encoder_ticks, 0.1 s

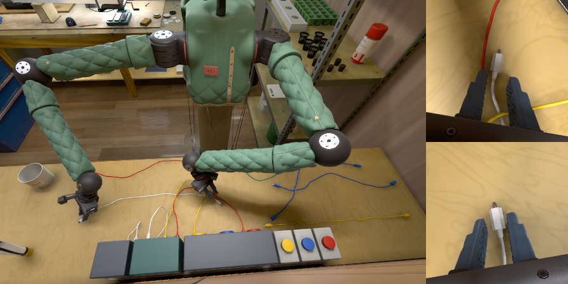R joints 92 79 -122 110 -142 62 -78, 674 -651 994, 38 -43 -82, -74 -67 0, 25. L joints 89 10 -118 113 -119 96 -26, 611 -60 1020, 41 41 -82, 70 -71 0, 25. Torso joints 887. Base. Camera 928 -90 1909, -57 4 -82, 5 100 2
3090,2947,655,3300,434,2754,1160,25,3066,2160,709,3337,695,3143,1753,25,887,0,0,2048

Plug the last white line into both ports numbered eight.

3081,2941,654,3289,429,2744,1166,25,3053,2169,691,3320,672,3122,1742,25,887,0,0,2048
